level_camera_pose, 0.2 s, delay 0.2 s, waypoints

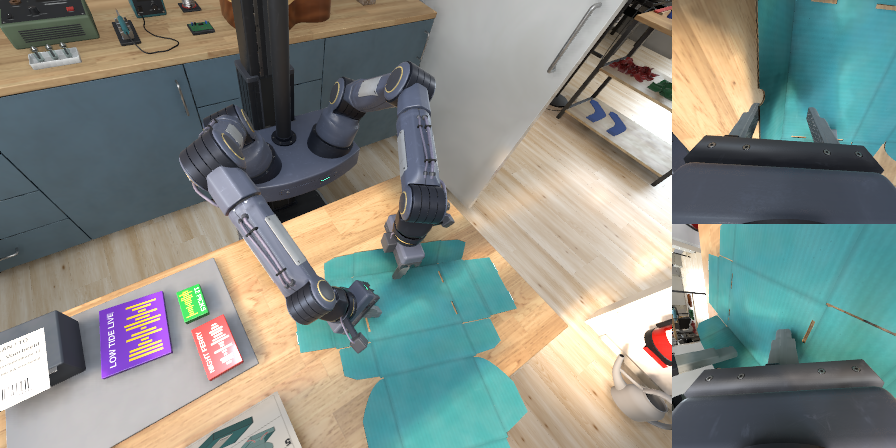R 163 697 239, 69 71 17, -55 66 -52, 0. L 204 653 352, 0 100 1, 21 1 -98, 67. Base. Camera 714, 8 82 57, 99 -10 0
R541674310569571517445566448000 L551663338500600501521501402067 B500500500

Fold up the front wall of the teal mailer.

R541677311567572518444565449000 L551661338500600500521500402006
